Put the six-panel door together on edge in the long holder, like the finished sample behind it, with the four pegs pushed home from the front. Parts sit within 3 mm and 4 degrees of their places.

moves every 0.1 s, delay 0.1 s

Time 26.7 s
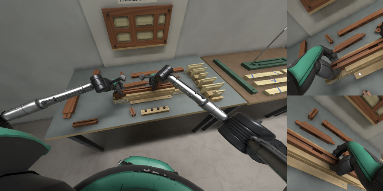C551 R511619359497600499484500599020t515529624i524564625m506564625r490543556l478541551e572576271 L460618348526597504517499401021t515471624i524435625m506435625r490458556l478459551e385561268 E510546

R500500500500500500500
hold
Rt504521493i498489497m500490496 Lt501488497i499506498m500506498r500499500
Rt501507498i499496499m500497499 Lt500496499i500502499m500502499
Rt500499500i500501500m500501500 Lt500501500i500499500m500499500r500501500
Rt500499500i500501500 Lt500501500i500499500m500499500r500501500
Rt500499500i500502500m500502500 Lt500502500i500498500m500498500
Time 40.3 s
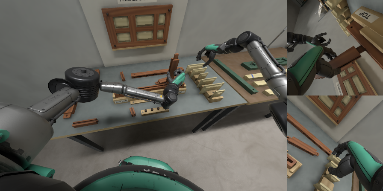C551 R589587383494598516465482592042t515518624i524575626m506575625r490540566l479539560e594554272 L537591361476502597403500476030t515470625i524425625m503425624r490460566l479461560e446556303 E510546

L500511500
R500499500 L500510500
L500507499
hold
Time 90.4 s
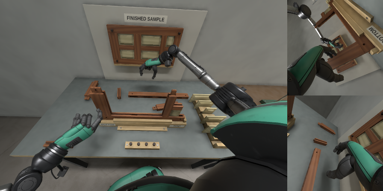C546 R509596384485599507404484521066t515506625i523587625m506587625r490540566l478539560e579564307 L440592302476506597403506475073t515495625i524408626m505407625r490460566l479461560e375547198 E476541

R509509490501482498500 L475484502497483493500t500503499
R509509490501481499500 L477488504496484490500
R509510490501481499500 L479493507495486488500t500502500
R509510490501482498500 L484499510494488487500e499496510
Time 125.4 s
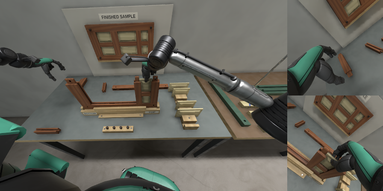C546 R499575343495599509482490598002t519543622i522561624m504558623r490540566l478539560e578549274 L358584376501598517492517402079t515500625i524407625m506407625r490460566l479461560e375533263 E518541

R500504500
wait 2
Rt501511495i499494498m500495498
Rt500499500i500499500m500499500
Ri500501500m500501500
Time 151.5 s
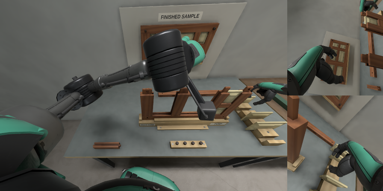C546 R639600330499600503496497600034t515523624i523571626m506571625r490540566l478539560e619553224 L527545320496572570418537457069t515495624i524411625m506411625r490460566l478461560e440559309 E518541

R527519485498502499500 L456488530493492491500
R518513490 L456489531493492492500
R510507495 L456490531493493492500e462500486
R503502498500501500500 L456491531494493492500
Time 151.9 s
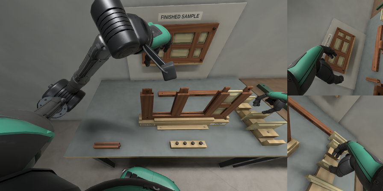C546 R652610322500600500498500600034t515523624i523571626m506571625r490540566l478539560e618555224 L507539332499579561430542443069t515495624i524411625m506411625r490460566l478461560e423561305 E518541

L455495530494493492500
R500500500 L454499527494493492500
L452503523494492492500
L451507519495492493500
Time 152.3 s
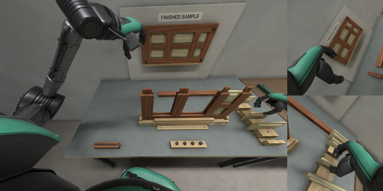C546 R654612321500600500499500600034t515523624i523571626m506571625r490540566l478539560e618555224 L486537346504586551443544431069t515495624i524411625m506411625r490460566l478461560e407562297 E518541

L450512515496492494500
L450515511497492495500
L451518506497492495500
L453521502497492495500e492527464
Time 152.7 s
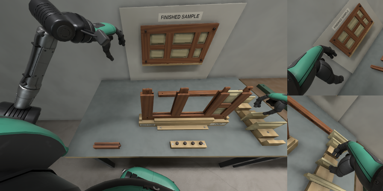C546 R654612321500600500499500600034t515523624i523571626m506571625r490540566l478539560e618555224 L464542353507588546456544422069t515495624i524411625m506411625r490460566l478461560e393565282 E518541

L454524500497491496500
L454526498498491497500
L454527496498492497500
L454528494498492497500
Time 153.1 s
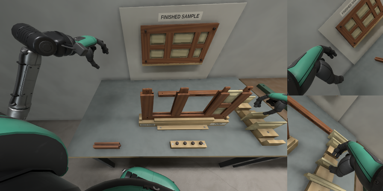C546 R654611321500600500499500600034t515523624i523571626m506571625r490540566l478539560e618555224 L444552353508589544469544416069t515495624i524411625m506411625r490460566l478461560e392578266 E518541

L456527494498492498500
L460525495498493498500
L469521497498494498500
L479514498499496499500
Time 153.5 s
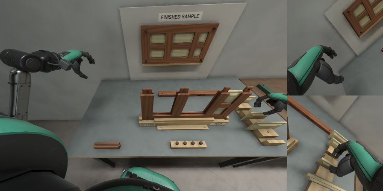C546 R654611321500600500499500600034t515523624i523571626m506571625r490540566l478539560e618555224 L427562351508590543479543412069t515495624i524411625m506411625r490460566l478461560e397588252 E518541

L489507499499497500500
L496503499
hold
L500500500500500500500
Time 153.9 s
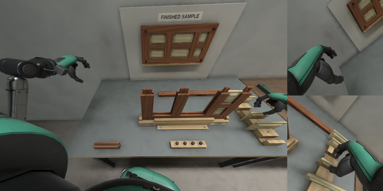C546 R654611321500600500499500600034t515523624i523571626m506571625r490540566l478539560e618555224 L419567350507591542485542411069t515495624i524411625m506411625r490460566l478461560e399590248 E518541

hold
R500503499 L500499500
R500509499
R500516499
R501520499500500499500
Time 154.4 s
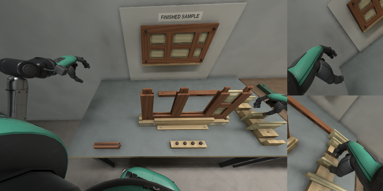C546 R654613321500600500499500600034t515523624i523571626m506571625r490540566l478539560e618556224 L419567350507591542485542411069t515495624i524411625m506411625r490460566l478461560e399590248 E518541

R501521499
R501518499499500499500
R500512499
R500505499
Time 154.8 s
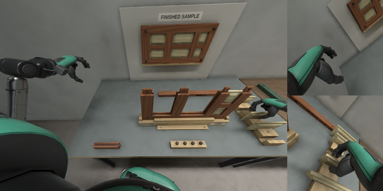C546 R654622321501600499499501600034t515523624i523571626m506571625r490540566l478539560e617559225 L419567350507591542485542411069t515495624i524411625m506411625r490460566l478461560e398590248 E518541

hold
hold
Rt501507501i498493500m498493501
Rt501515499i499491499m498490497
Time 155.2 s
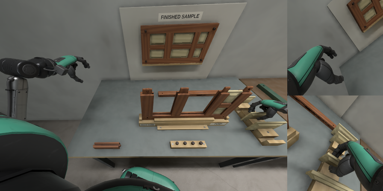C546 R654623320501600499499501600034t515523624i523571626m506571625r490540566l478539560e616559226 L419567350507591542485542411069t515495624i524411625m506411625r490460566l478461560e399590248 E518541

Rt502521496i499488497m499489496
Rt503522494i499489497m500489495
Rt503524491i499489496m500489495
Rt503525490i499489496
hold
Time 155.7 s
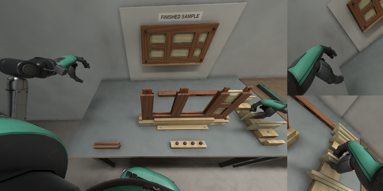C546 R654623320501600499499501600013t517535624i522563625m504562623r490540566l478539560e617559226 L419567350507591542485542411069t515495624i524411625m506411625r490460566l478461560e399590248 E518541

Rt502524490
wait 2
R500493500
R500485500
R498473501
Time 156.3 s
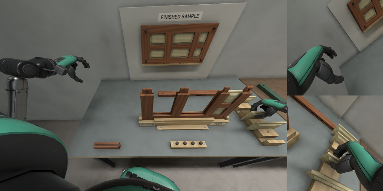C546 R654622320501600499499501600013t516535624i522563625m504562623r490540566l478539560e617559225 L419567350507591542485542411069t515495624i524411625m506411625r490460566l478461560e398590248 E518541

R494463503
R486458506e506483492
R477457510
R471457513
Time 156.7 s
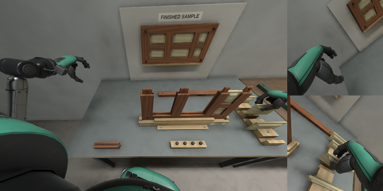C546 R650606323501600499499501600012t517536624i522563625m504562623r490540566l478539560e619554223 L419567350507591542485542411069t515495624i524411625m506411625r490460566l478461560e398590248 E518541

R468457514
R467457515500499500500
R467457515
R466458514
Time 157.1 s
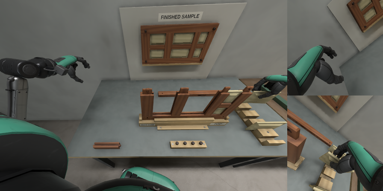C546 R636587329501600499499501600012t517536624i522563625m504562623r490540566l478539560e620549224 L419567350507591542485542411069t515495624i524411625m506411625r490460566l478461560e399590248 E518541

R465459514
R462461512
R459463509e497489514
R456467506e497489513
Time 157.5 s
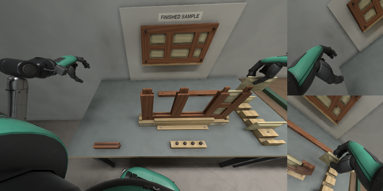C546 R620570335501600500499501600012t517536624i522563625m504562623r490540566l478539560e619546230 L419567350507591542485542411069t515495624i524411625m506411625r490460566l478461560e399590248 E518541

R453470504
R451475501
R450478499500499500500 L500500500
R449483496
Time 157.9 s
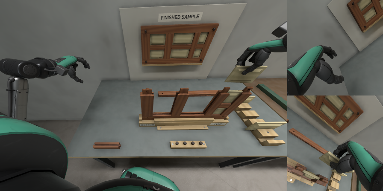C546 R603559336501600500499500600012t517536624i522563625m504562623r490540566l478539560e617542236 L419567350507591542485542411069t515495624i524411625m506411625r490460566l478461560e399591248 E518541

R448486493
R447490491
R447492490e494495513
R447494489
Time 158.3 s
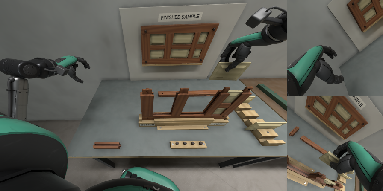C546 R577553333501600500498500600012t517536624i522563625m504562623r490540566l478539560e615541242 L419567350507591542485542411069t515495624i524411625m506411625r490460566l478461560e399591248 E518541

R447494489
R447494489
R447494489
R447494489500499500500
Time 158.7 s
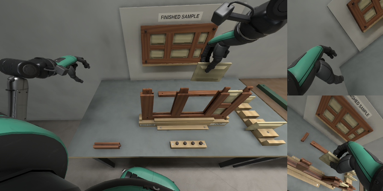C546 R554550328501600500498500600012t517536624i522563625m504562623r490540566l478539560e610539249 L419567350507591542485542411069t515495624i524411625m506411625r490460566l478461560e399590248 E518541

R447494489
R447495489
R448495489e474489525
R451496490
